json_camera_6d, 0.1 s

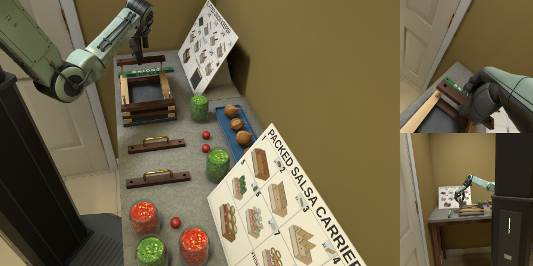R -244 -298 1143, -1 73 69, -27 -66 70, 20, tips 20 37 148, 31 76 150, 8 76 150, -14 52 67. Base. Camera 711, 2 -73 -68
{"arm": {"position": [-0.244, -0.298, 1.143], "rotation": [-0.962, 0.183, -0.204, -0.274, -0.663, 0.696], "gripper": 0.020, "thumb": [0.020, 0.037, 0.148], "index": [0.031, 0.076, 0.150], "middle": [0.008, 0.076, 0.150], "ring": [-0.014, 0.052, 0.067]}, "base": [0.000, 0.000, 0.000]}

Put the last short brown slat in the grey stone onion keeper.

{"arm": {"position": [-0.245, -0.294, 1.145], "rotation": [-0.962, 0.183, -0.203, -0.273, -0.664, 0.696], "gripper": 0.005, "thumb": [0.022, 0.062, 0.140], "index": [0.028, 0.064, 0.146], "middle": [0.007, 0.063, 0.145], "ring": [-0.014, 0.052, 0.067]}, "base": [0.000, 0.000, 0.000]}
